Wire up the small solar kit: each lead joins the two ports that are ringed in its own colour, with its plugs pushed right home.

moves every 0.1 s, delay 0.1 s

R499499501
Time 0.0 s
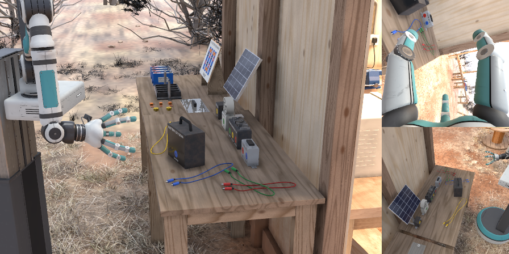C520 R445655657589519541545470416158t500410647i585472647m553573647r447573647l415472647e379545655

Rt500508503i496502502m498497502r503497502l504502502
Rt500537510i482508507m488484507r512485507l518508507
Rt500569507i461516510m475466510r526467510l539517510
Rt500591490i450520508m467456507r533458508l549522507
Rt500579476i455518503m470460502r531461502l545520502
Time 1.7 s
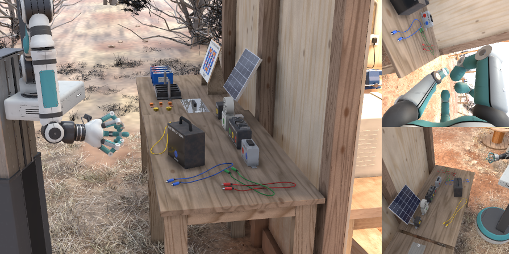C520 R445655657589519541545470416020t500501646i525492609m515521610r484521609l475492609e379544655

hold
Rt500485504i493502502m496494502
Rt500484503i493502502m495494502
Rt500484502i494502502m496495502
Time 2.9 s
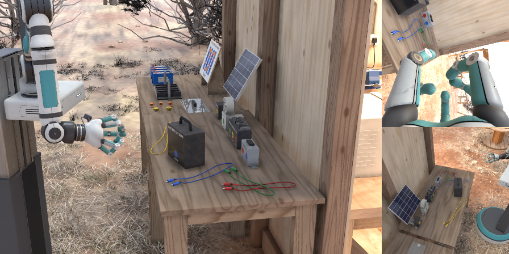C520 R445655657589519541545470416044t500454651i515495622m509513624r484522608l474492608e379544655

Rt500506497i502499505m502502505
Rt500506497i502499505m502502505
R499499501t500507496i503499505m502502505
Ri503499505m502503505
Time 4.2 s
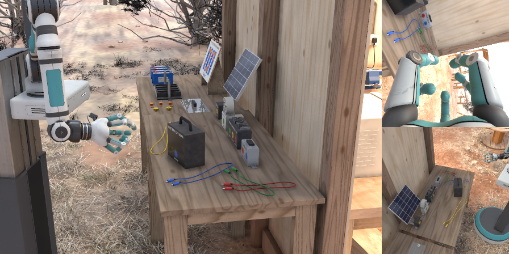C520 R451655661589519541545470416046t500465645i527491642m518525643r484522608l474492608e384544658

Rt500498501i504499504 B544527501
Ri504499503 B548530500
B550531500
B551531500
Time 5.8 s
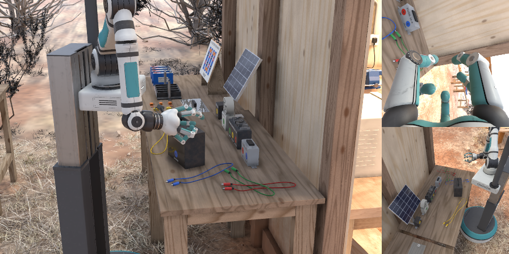C520 R508655686589519541545470416050t500463646i533490646m521528647r484522608l474492608e442544684

hold
hold
hold
Rt500506500
Rt500511503
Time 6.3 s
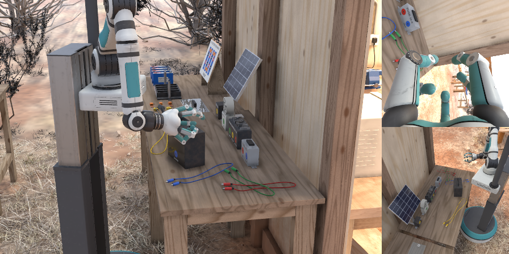C520 R509655686589519541545470416050t500463646i533490646m521528647r484522608l474492608e443544684

Rt500517499
Rt500525490
Rt500530482
Rt500527482
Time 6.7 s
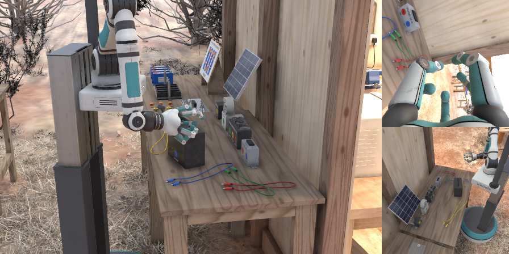C520 R509655686589519541545470416035t500486642i533490646m521528647r484522608l474492608e443544684

Rt500521484
Rt500518485
Rt500517481
Rt500516477
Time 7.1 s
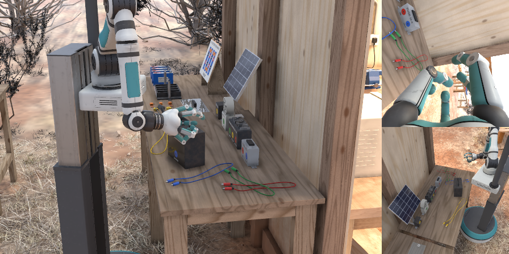C520 R509655686589519541545470416035t500515621i533490646m521528647r484522608l474492608e443544684

Rt500511482
hold
Rl507502502
hold
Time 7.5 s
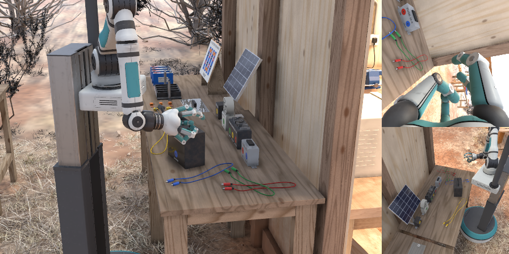C520 R509655686589519541545470416044t500528601i533490646m521528647r484522608l474492608e443544684

Rl507502502
Rl507502502
Rl507502502
Rl507502501
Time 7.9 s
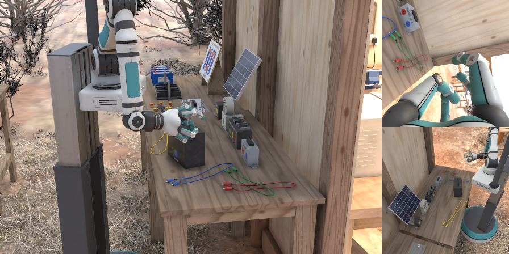C520 R509655686589519541545470416044t500528600i533490646m521528647r484522608l483494612e443544684

Rl507502501
Rl507503501
Rl507503501
Rl508503500
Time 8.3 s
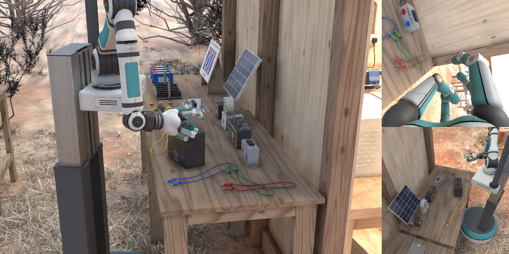C520 R509655686589519541545470416045t500528600i533490646m521528647r484522608l490497614e443544684

Rl508502500
Rl508502500
Rl508502498
R500500502499500501500l508503495
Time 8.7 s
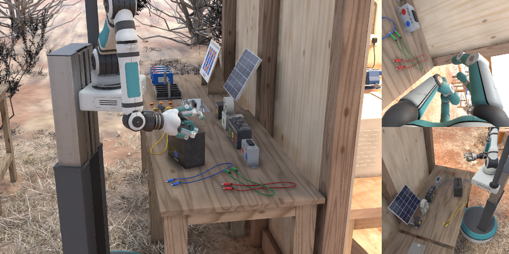C520 R509655686589519541545470416045t500529599i533490646m521528647r484522608l495498618e443544684

R505503506494499504500l508503493
R511507511488498509500l509503492
R515511517481496513500l508503492
R517512520476494516500l508503491
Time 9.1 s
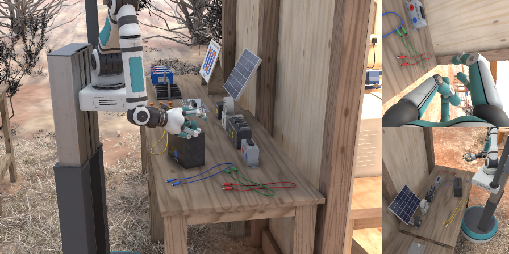C520 R512658689586532540550464421045t500529597i533490646m521528647r484522608l501500616e444541688

R518513520474492517500l508503490
R519513520473490517500l508503490
R521515523474487517500l508503489
R524519526476485516500l508503489
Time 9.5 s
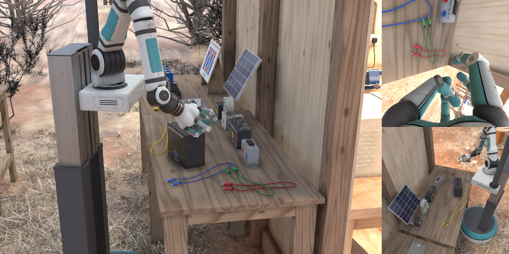C520 R520665698569565531569451447045t500530596i533490646m521528647r484522608l504501616e449531706

R528524528478480514500l508503488
R531527530481476513500l508502488
R532529528486473511500l508502488
R532530527490471509500
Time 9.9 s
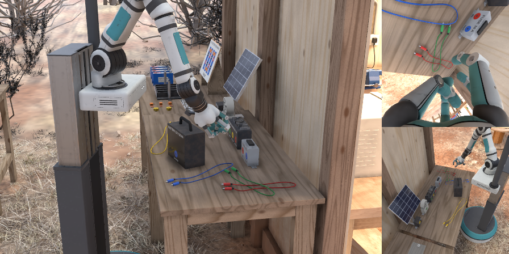C520 R532676711545586525589457488046t500530595i533490646m521528647r484522608l506502614e460532717

R530532525495469508500l508503488
R526532525499468508500
R521532524502469510500l508503487
R517532524505470512500l508503486
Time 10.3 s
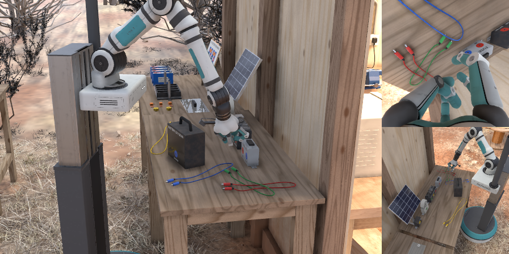C520 R544691722519592535589469533046t500530594i533490646m521528647r484522608l508502614e478545719

R515530522507473513500
R514527519508476513500
R513523514508479512500l507503486
R511521510508483510500l507503486
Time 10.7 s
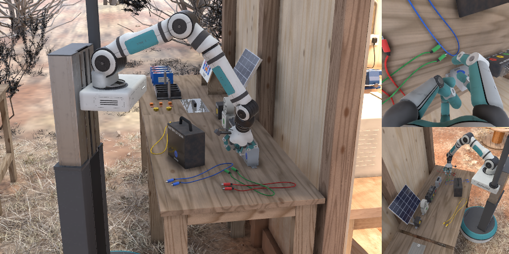C520 R550704732484588545574481564046t500531594i533490646m521528647r484522608l510503612e495567721

R509518506506488507500
R508516504504491504500l507502486
R506515502503494502500
R503514501502497501500
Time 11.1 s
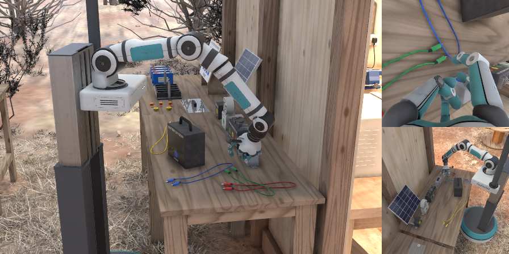C520 R554712735467582547564482575046t500531593i533490646m521528647r484522608l510503612e502588722

R501508500l507503485
hold
R499499500500500500500
hold
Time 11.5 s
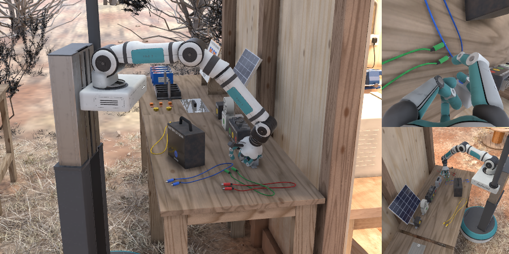C520 R554715735466581548563482576046t500531593i533490646m521528647r484522608l511504611e503594722

Rl507502485
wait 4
R499498498
hold
hold
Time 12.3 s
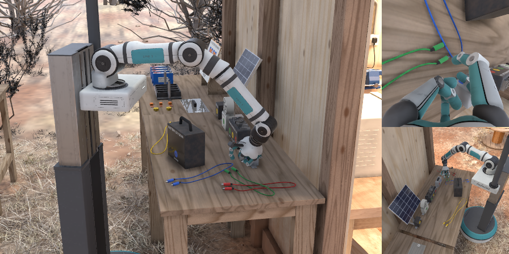C520 R554715735465581548563482576046t500531593i533490646m521528647r484522608l512503611e503594722

hold
R498508497l507503485
R498517495500501500500
R497522495
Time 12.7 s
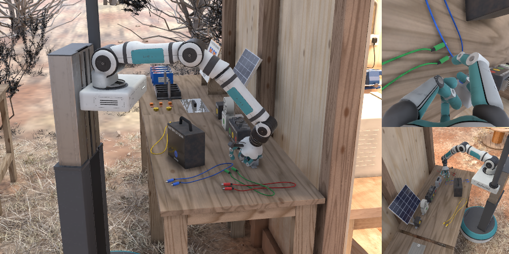C520 R554716734466581548563482576046t500531593i533490646m521528647r484522608l512504610e504595722

R498521496500501499500l507502485
R498517497
R499511498l507502485
R499505499
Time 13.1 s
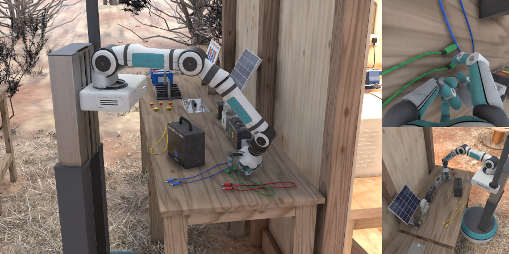C520 R554725733466581548564482575046t500531592i533490646m521528647r484522608l512504610e504603721

R499501500
hold
Rl507503485
Ri491502501m494492500
Ri492502501m495493501
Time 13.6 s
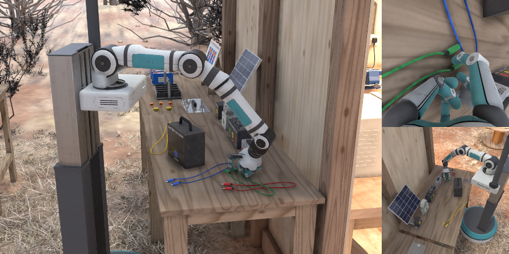C520 R554727733467581548564482575046t500531593i533490647m520528647r484522608l513504610e504605721

Ri492502501m495493501l507503485
Ri492503501m495493501
Ri492503500m495493500
Ri492503500m495493500
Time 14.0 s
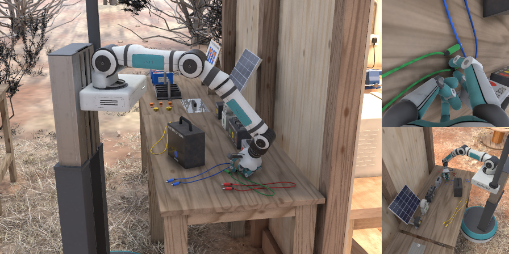C520 R554727733467581548564482575039t500531592i524492648m514520648r484522608l513504610e504605721

Ri491503499m495493500
Ri491503499m495493499
Ri492502499m495493499
Ri491502499m494492498
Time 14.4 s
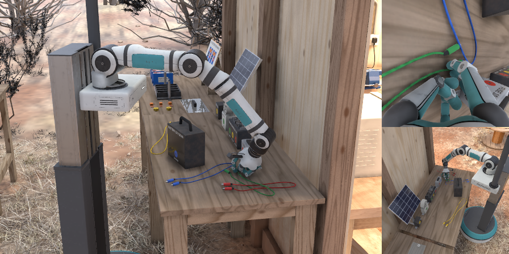C520 R554726733466581548564482575035t500531593i517495649m511514649r484522608l514504609e504605721

Ri489503497m494492497
hold
Ri491503496
Rm496494497
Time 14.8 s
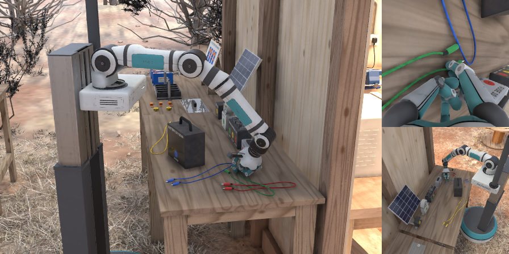C520 R554726733466581548564482575033t500531592i515495651m508513650r484522608l514504609e504605721

R499500499
R498486499499500499500
R498470498498499498500
R498457496495497493500i497503499m501496499
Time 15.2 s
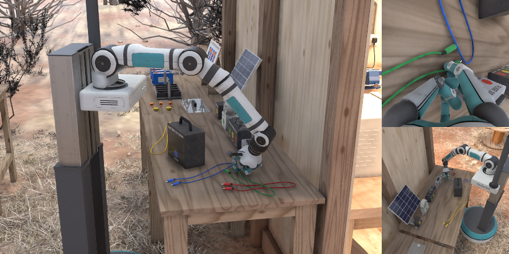C520 R554722732467581548564482575031t500531592i510494649m505512649r484522608l514504609e504602721

R498451494492496489500m503497500
R501451490489494484500i497503499
R505454485487492480500i496503499m500496499
R508455481484490477500m498495498
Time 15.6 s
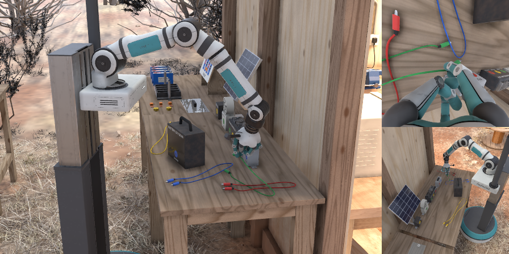C520 R555703729481592534554480582032t500531592i510493649m505512649r484522608l514504609e499575723

R509453478482488475500m497494498
R509450477481487475500
R508448477482486477500
R507448477482486479500
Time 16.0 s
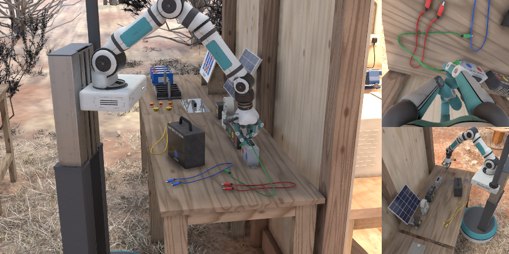C520 R560685720510599512535486593030t500531592i508493649m503511649r484522608l514504609e484549728

R506448477483486481500
R505447477483486484500
R505447476484487487500
R505448477485487491500
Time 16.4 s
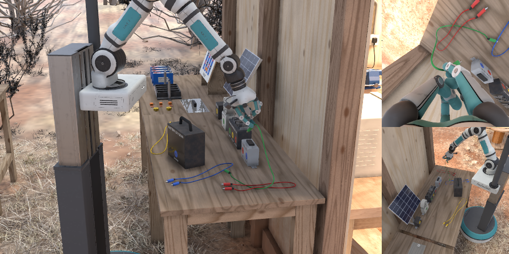C520 R564659708540591491509506599030t500531592i508493649m503510649r484522608l514504609e468534731

R504447479485487494500
R503446482484488496500
R501444487484488497500
R500442492485488498500
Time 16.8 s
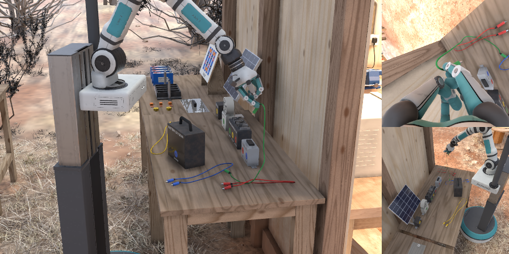C520 R567636700551583479492529595030t500531592i508493650m503510649r484522608l514504609e455526733

R498442496485489499500
R498443498485491499500
R498444500485492499500
R498448501487493499500
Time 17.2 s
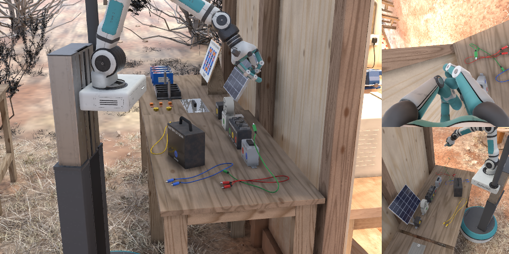C520 R566611698557576470478550584028t500531592i507495649m502508648r484522608l515504608e442521737

R498455501489495499500
R498468500492497499500
R498485500l506502486
R499496500
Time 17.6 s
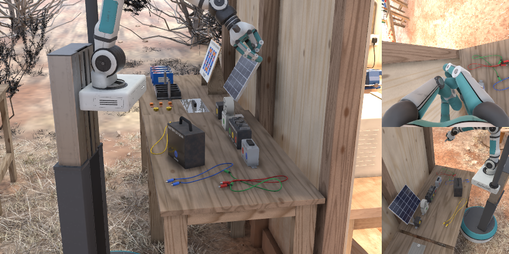C520 R566594699560571463473562574028t500531592i507495649m502508648r484522608l515504609e433519740

hold
hold
Ri509500501m507505501
hold
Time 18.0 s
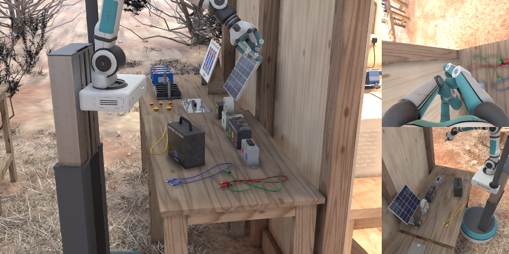C520 R566594699560571463473562574028t500531593i507495649m502508648r484522608l515504609e433519740

Ri509500501m507505501
Ri508498501m505506501
Ri508498500m505507500
Ri508497500m505507500
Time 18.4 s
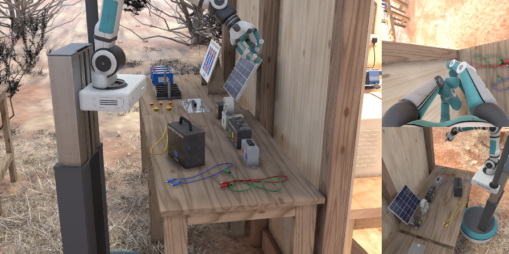C520 R566594699560571463473561574034t500531592i517494650m510514649r484522608l515504609e433519740

Ri508497500m505507500
Ri508497499m505507499
Ri508498499m505507499
Ri508498499m505507499
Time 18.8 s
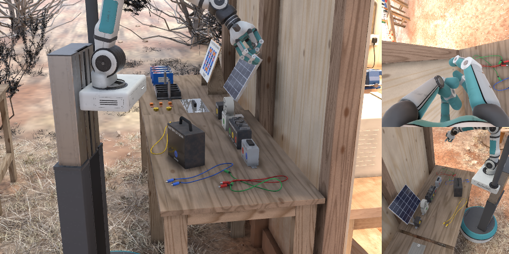C520 R566594699560571463473561574041t500531593i526491649m516521648r484522608l515504609e433519740

Ri506498498m504506499
hold
R498501499
R496513502505502499500
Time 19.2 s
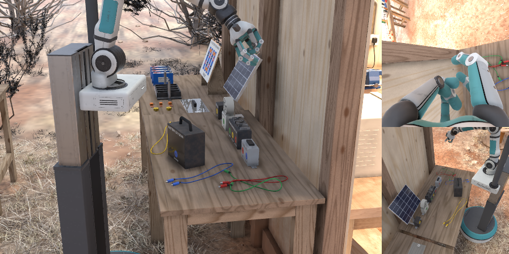C520 R566594699560571463473561574046t500531592i533489647m520528647r484522608l515504609e433519740

R494528506511504499500
R492543510517507499500
R491553513520509499500
R490559515520511501500
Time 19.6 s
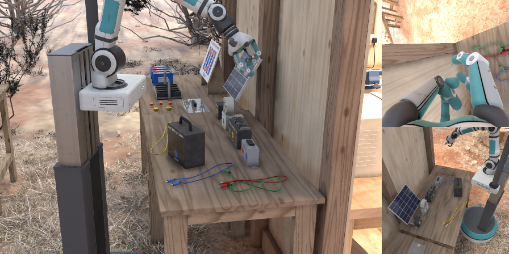C520 R564608703559576472481546586046t500531592i533489647m520528647r484522608l515504609e435519739

R490561515519512503500
R490562515518511506500
R490562515516511509500
R491562515515511512500
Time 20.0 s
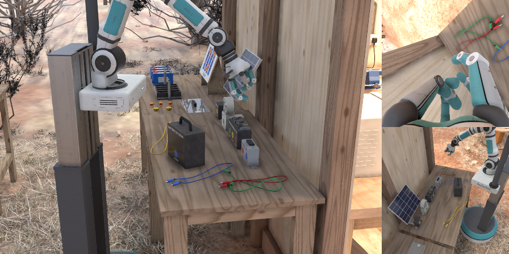C520 R560636710549586485495520598046t500531592i533489647m520528647r484522608l515504609e446522737

R492562514515511515500
R493562513515512517500
R493562513515512520500
R492561514516512522500
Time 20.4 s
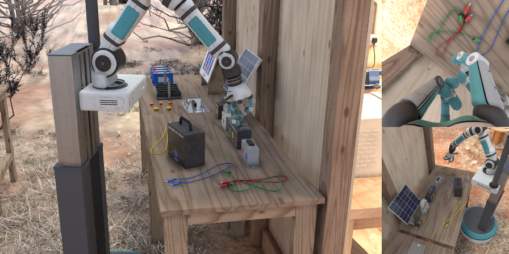C520 R556664716525597498511499599046t500531592i533489647m520528647r484522608l515504609e465531733

R490560515516512524500
R488556514515511525500
R488551513515510525500
R489547512514508523500
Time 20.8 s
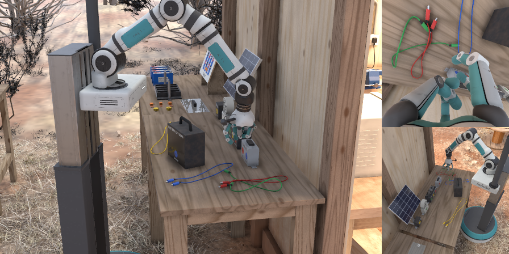C520 R551690723490598519531485594046t500531593i533489647m520528647r484522608l515504608e486552728

R490544510512507522500
R493539508510506519500
R496534505508505514500
R498528502505503509500
